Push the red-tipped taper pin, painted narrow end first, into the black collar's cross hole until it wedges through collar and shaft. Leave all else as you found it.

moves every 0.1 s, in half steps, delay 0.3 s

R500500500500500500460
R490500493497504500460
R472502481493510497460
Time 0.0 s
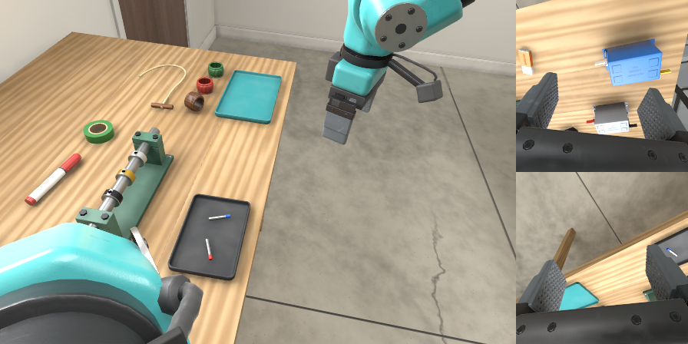C545 R543585364500600500446500416094 L467588256499600499445499416094

R449506463488518497460
R427514446484524494460
R416522437483528493465
R416528437483528493500
R417532439483526493500
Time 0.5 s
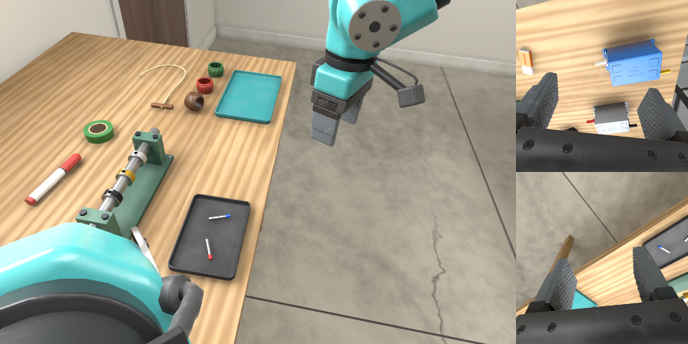C545 R535586358502600493438496422063 L467588256499600499445499416094

R416536442483526493500
R416542442484526492500
R420546444483526490500
R423552447482528488500
R426556452482528486500
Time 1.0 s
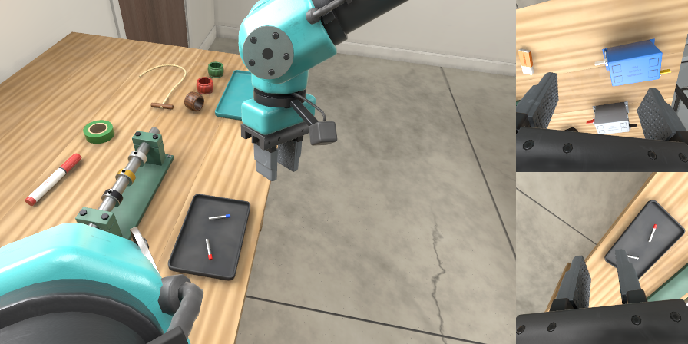C545 R512595342506597476419491442032 L467588256499600499445499416094

R435558461482528486500
R448558476482528486500
R465548488485524486500
R480536497489518488500
R491520501493512493500
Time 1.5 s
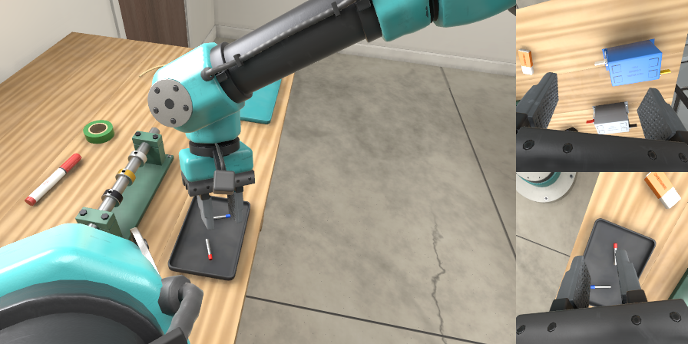C545 R492609329510591459406495466032 L467588256499600499445499416094

R497508502
hold
hold
R501502502500500500485
R500512503500498500500
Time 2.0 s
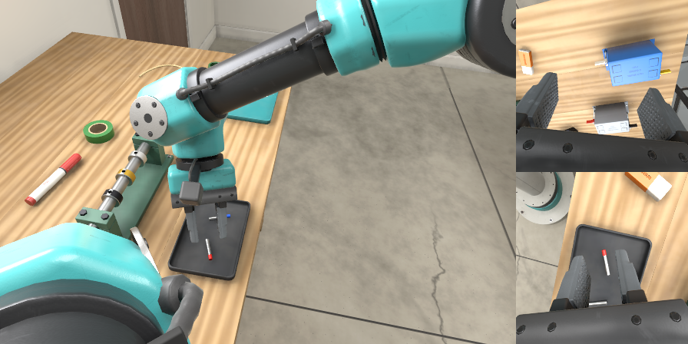C545 R488616328511587451403500478032 L467588256499600499445499416094

R499522506
R497526507500496500500
R497526507
R498526504500496500500
R500526503
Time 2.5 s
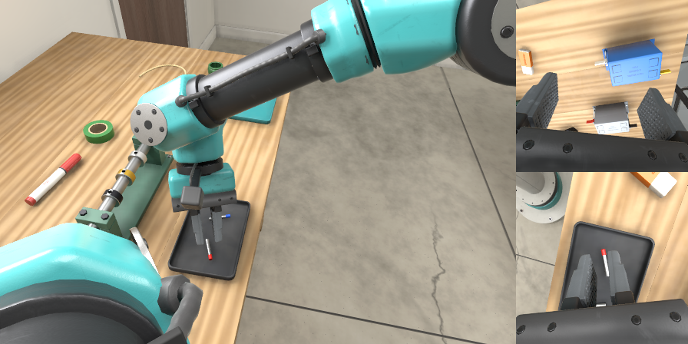C545 R488619329512587451403500476017 L467588256499600499445499416094

R498520501
R498514501
R500508500
R500506500
hold
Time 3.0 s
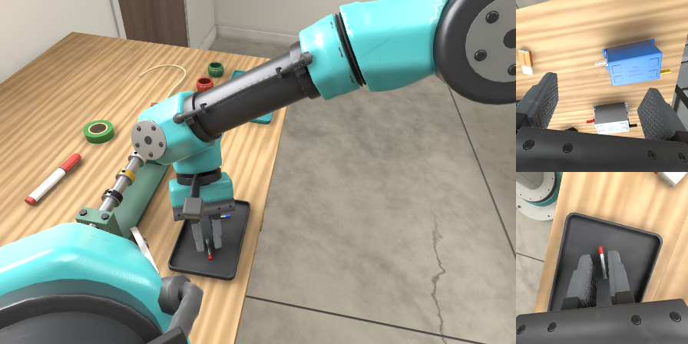C545 R488625330513587452403500474017 L467588256499600499445499416094

hold
hold
R500500500500500500483
hold
hold
hold
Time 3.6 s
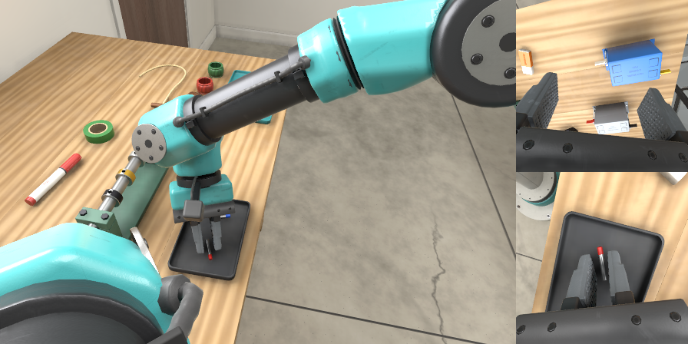C545 R488626330513587452403500474016 L467588256500600499445499416094

hold
hold
R498480501498498504500
R497458502500494510500
R491444504500486524500
R483438507501478539500
